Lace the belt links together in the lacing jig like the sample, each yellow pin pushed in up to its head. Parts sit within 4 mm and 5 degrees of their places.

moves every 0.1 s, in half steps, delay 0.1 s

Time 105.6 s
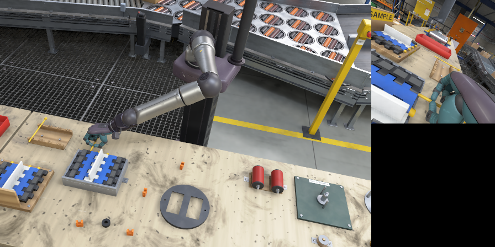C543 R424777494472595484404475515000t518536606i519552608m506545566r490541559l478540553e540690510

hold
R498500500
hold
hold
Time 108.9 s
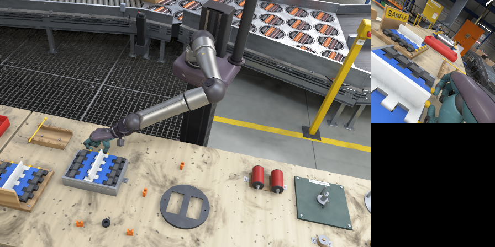C543 R428780489474596489404474505011t517528606i517566608m506543574r490541566l479539560e546697511

R480484524
R458476534498500500500
R426466540
R400464543496502500500
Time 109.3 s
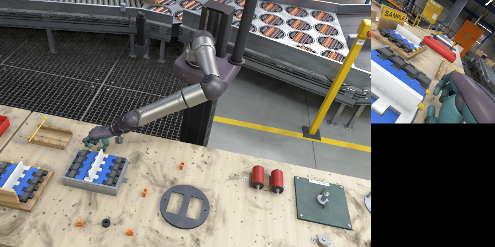C543 R426778492473596489404474505011t517528606i517566608m506543574r490541566l479539560e541691510

R378468545496502500500
R366476545496504500500
R358484545496504500500
R356492545496502500500
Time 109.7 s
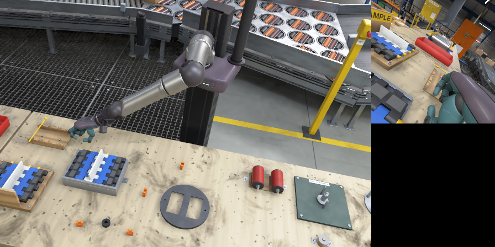C543 R408773499474596488404474507011t517528606i517566608m506543574r490541566l479539560e519680513

R354496547494502500500
R354498547
R356498547494504502500
R364502543
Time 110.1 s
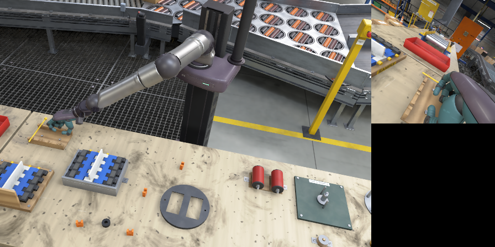C543 R383772506474595486404475509011t517528606i517566608m506543574r490541566l479539560e496680521

R384506537
R408510530496502500500
R440514520
R468514512
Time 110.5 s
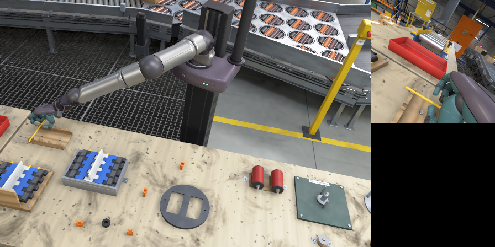C543 R362773512473595485404475511011t517528606i517566608m506543574r490541566l479539560e481690530

R488508506
hold
R500498500
hold
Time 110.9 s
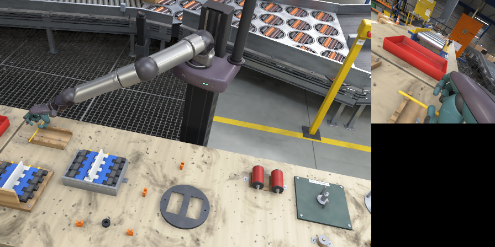C543 R358775514473595484404475512011t517528606i517566608m506543574r490541566l479539560e477695532

hold
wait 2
R504498502
R506496502
hold
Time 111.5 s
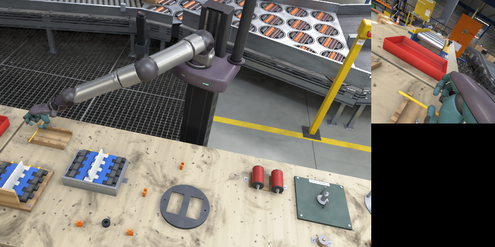C543 R358775514473595484404475512011t517528606i517566608m506543574r490541566l479539560e477695532

hold
hold
hold
R502504500t500505500i500495500
R502510500
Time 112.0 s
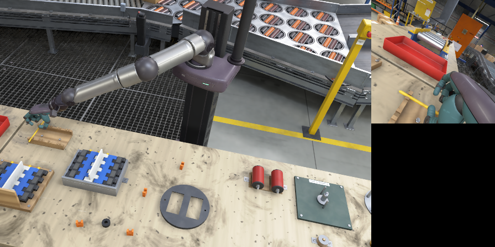C543 R358775514473595484404475512011t517528606i517566608m506543574r490541566l479539560e478694532

R502520500500500502500i501494500
R500528500i501494499
R502528500t500501500i501494499
R502522500t500502500i500495500
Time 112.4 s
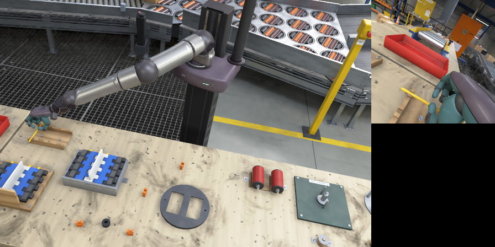C543 R358779513473595484404474512003t517533606i518558608m506543574r490541566l479539560e478697532

Rt500503500i500495500
R502504502t500503500i500495500
Rt500503500
Rt500501500i500499500
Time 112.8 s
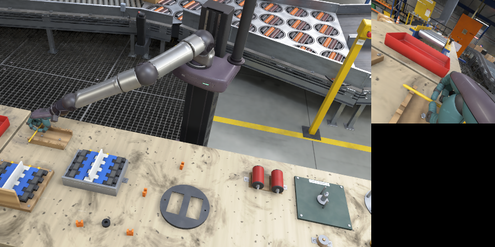C543 R358781513472595484404474512000t517536606i519553608m506543574r490541566l479539560e478700533

Rt500501499i500498499r500500499l500500499
Rt501502498i501497498m500500497r500500497l500500497
Rt501503498i501496497
Rt500503499i501496498m500500497r500500497l501500497
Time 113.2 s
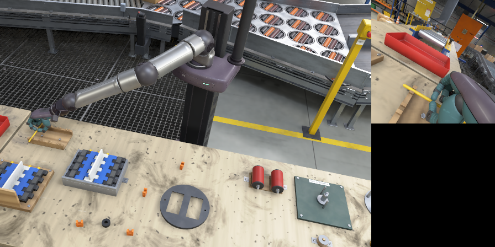C543 R358781513472595484404474512000t518536606i519552608m506543572r490541564l478540558e478700533

Rm500500497r500500497
Rm500500497l501501498
Rm500500497r500500497l500501498
hold
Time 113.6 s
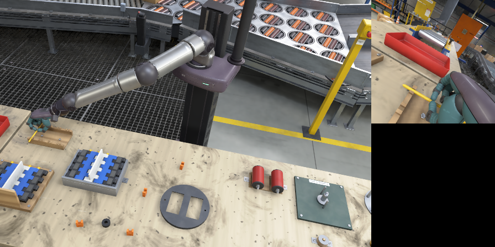C543 R358781513472595484404474512000t518536606i519552608m506544568r491541561l479540555e477700533

R502494502
R502486502m500501499r499501499l500500499
R502474502
R502462500
R512462504
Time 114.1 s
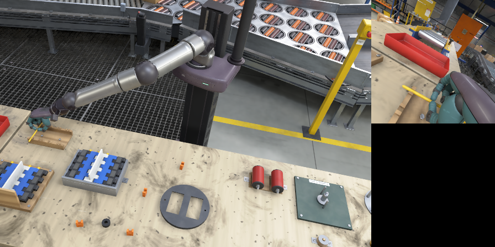C543 R358779513472595484404474512000t518536606i519552608m506544566r490541559l478541553e478699532

R530472510
R560482520498502500500
R600490525
R634494519498502500500
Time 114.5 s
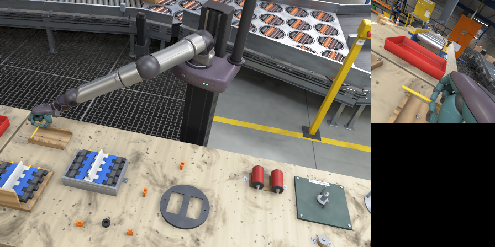C543 R362774514472595483404474512000t517536606i519552608m506544566r490541559l478541553e479690531

R658498503
R666502489500500498500
R668504481
R668504479
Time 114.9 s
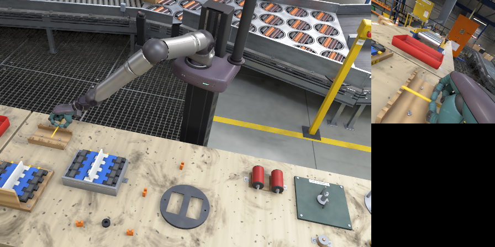C543 R385774516472594483404474513000t517536606i519552608m506544566r490541559l478541553e487670529

R666502477
R666502477
R664502477
R662502479
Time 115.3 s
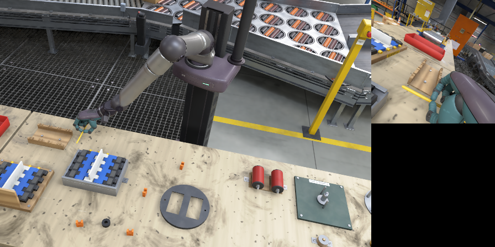C543 R413775511472595483404474513000t517536606i519552608m506544566r490541559l478541553e505662523

R662504479
R652504477e620488487
R634508473
R602510473
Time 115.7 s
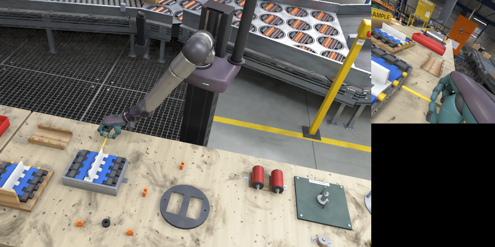C543 R440775507472594483404474513000t517536606i519552608m506544566r490541559l478541553e526659518

R566512478
R536510484
hold
hold
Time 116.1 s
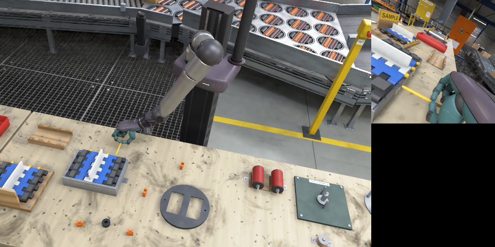C543 R454777502472595483404474514000t517536606i519552608m506544566r490541559l478541553e537659518

hold
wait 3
R496498502
R494500502
hold
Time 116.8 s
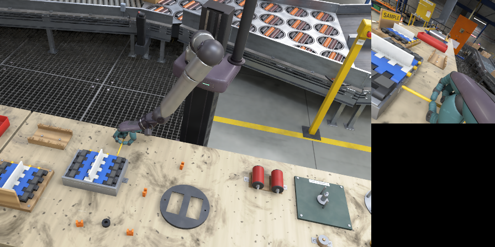C543 R455777502472595483404474513000t517536606i519552608m506544566r490541559l478541553e537659518

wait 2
R500498504
hold
R500498502498500500500
R500498500498502500500
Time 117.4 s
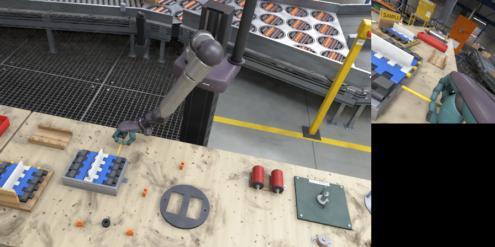C543 R454777502472595483404474513000t517536606i519552608m506544566r490541559l478541553e536659518

R500498496
R500496492
R498496486498502500500
R498498480
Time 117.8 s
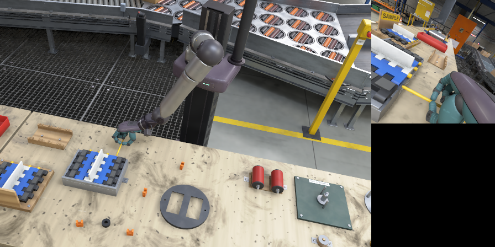C543 R454777501472594482404475515000t517536606i519552608m506544566r490541559l478541553e537659518

R496500472
R494500464500500500500
R492498460
R492498456
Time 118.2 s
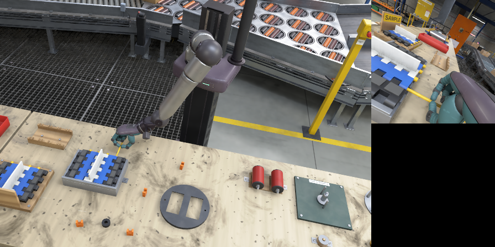C543 R454777495472594482405475515000t517536606i519552608m506544566r490541559l478541553e535659518

R492498460
R494500468t501503499
R496498480
R498498490
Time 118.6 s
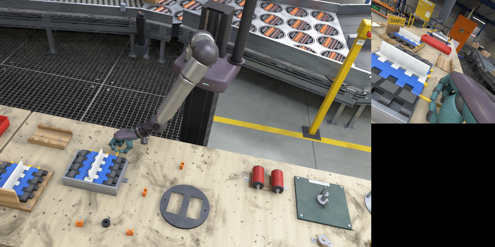C543 R453777489472594482405475515000t518536606i519552608m506544566r490541559l478541553e532659518

hold
hold
hold
R500498506t501502499i500498499
R500498510t500501500i500499500
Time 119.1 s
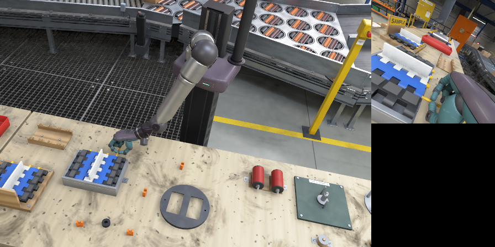C543 R453777488472594482405474515000t518536607i519552608m506544566r490541559l478541553e531660518

R502492524t500499500i500501500
R506488542t500496500i500503500e524492504
R512488572504498500500t500494500i500506500
R519492600506494500500t500492500i499513500m500499504r500500502l500499502
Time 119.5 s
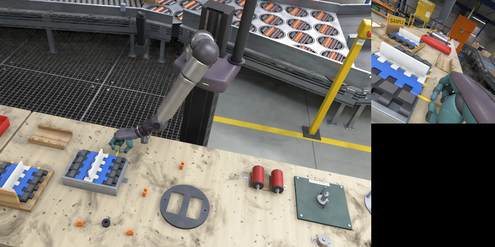C543 R453776491472594482405475515000t518535607i519553608m506544566r490541559l478541553e533659518

R521496618510492500500t499495500i498511499m500499505l501498503
R525504622510490498500m500500505l501498503
R527518598510490498500i499502500m500500504r500500502l501499503
R528532568510490498500r500500502
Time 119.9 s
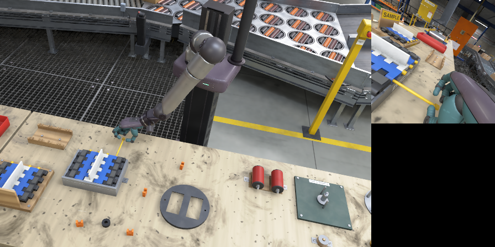C543 R456775508473595485404474510012t517528607i518566608m506544571r490541561l479539556e538657519

R524532524m500500502r500500502
R516522492r500500502l500500501
R506510466r500500502l500500501
R498502452r500500502
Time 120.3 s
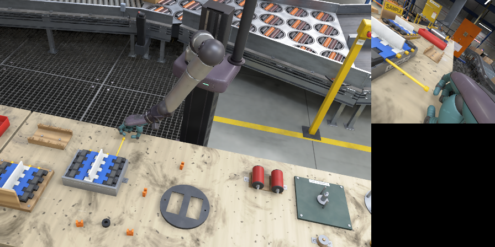C543 R461780515474596488403474505012t517528607i517566608m506544574r490541564l479538558e538659518

R492498438l500501501
R490496426r500499501
R488494420
R488494418
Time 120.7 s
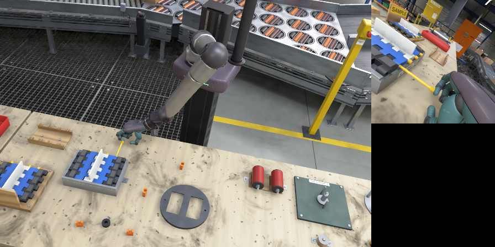C543 R460780505474596489403474505012t517528607i517566608m506544574r490541565l478539559e541661517

R488496418
R488496420
R488496434
R490496452
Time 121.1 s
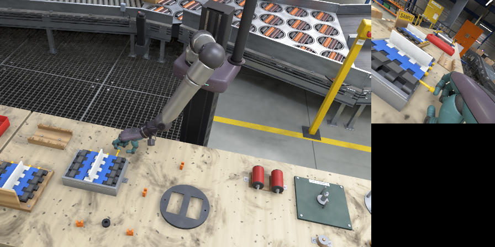C543 R458780491474596489403474505012t517528607i517566608m506544574r490540566l478539560e537661517

R494496474
R498498488
hold
hold
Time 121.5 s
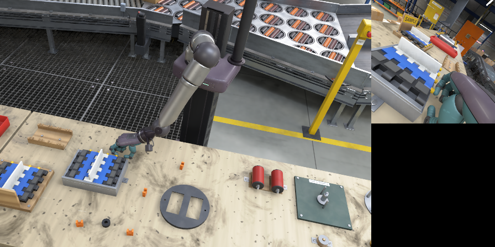C543 R457779485474596489403474505012t517528607i517566608m506544574r490540566l478539560e534661517

hold
R500496508t499490500i499512499
R502488518t497485505i497520505
R504470532t498487505i497520505
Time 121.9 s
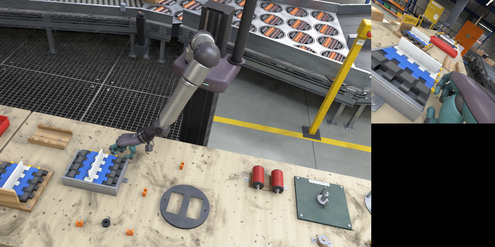C543 R457779485474596489403474505021t517522607i517573608m506544574r490540566l478539560e534661517

R506450546i499508504
R506424556t500497501i500498500e526432534
R506408560i501495500
R508402560
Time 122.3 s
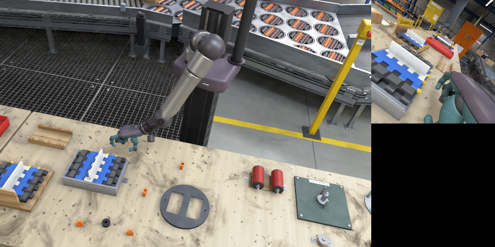C543 R458770492474596488403474505037t515512612i515584613m506544574r490540566l478539560e537654520

R506406556
R504424544
R502446532
R502470518
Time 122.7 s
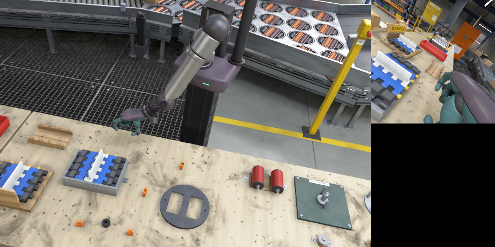C543 R459756500474596488403474505036t515512612i515582613m506544574r490540566l478539560e539640530

hold
hold
hold
hold
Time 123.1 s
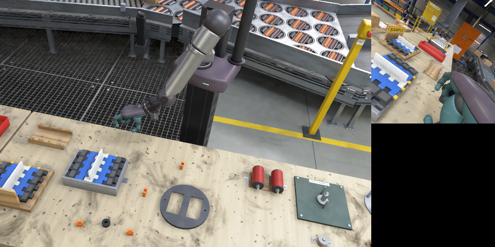C543 R459753501474596489403474505036t515512612i515582613m506544574r490540566l478539560e540636533

hold
hold
hold
hold
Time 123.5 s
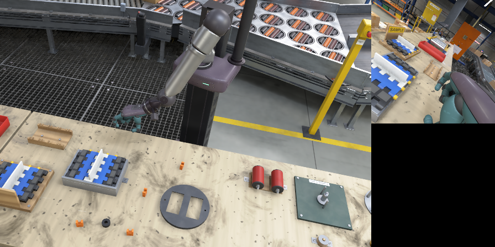C543 R459753501474596489403474505036t515512612i515582613m506544574r490540566l478539560e540636533

hold
hold
hold
hold
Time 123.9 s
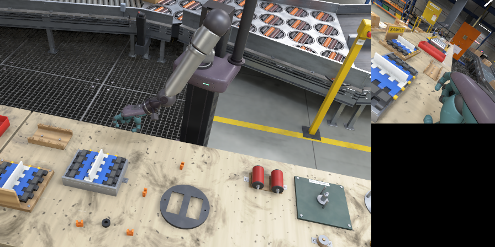C543 R459753501474596489403474505036t515512612i515582613m506544574r490540566l478539560e540636533

done
